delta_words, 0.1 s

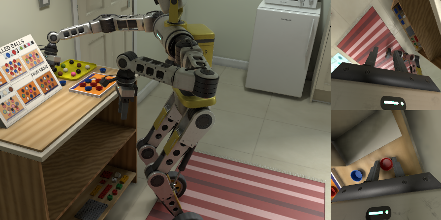R -590 814 1819, -19 93 -30, -84 0 55, 35. L -136 697 1252, -10 99 -3, -29 0 96, 42. Base. Camera 851, 2 48 88, 100 -4 0

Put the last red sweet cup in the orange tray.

R right 1 up 12 ccw 1 close 2 B500500500
